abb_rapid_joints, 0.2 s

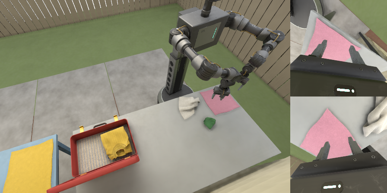R joints 90 8 -111 90 -69 0 31, 512 -78 120, 0 0 -100, -64 -77 0, 60. L joints 84 28 -105 105 -66 -10 88, 488 158 112, 4 -13 -99, 97 22 1, 72. Torso joints 799. Base. Camera 855 -908 1146, -52 24 -82, 46 89 -3
T_ROB_R: MoveAbsJ [89.6,8.4,-111.3,89.5,-68.7,-0.3,31.2], vmax, fine, tool0;
T_ROB_R: g_MoveTo 59.5;
T_ROB_L: MoveAbsJ [84.2,27.8,-104.8,104.8,-66.3,-9.9,87.9], vmax, fine, tool0;
T_ROB_L: g_MoveTo 71.9;
Set_torso [799.1];
Set_base [0.0,0.0,0.0];

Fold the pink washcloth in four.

T_ROB_R: MoveAbsJ [89.1,8.6,-110.2,86.7,-69.7,0.1,37.2], vmax, fine, tool0;
T_ROB_R: g_MoveTo 56.5;
T_ROB_L: MoveAbsJ [85.2,24.6,-105.3,99.3,-67.8,-7.4,84.8], vmax, fine, tool0;
T_ROB_L: g_MoveTo 68.9;
Set_torso [797.7];
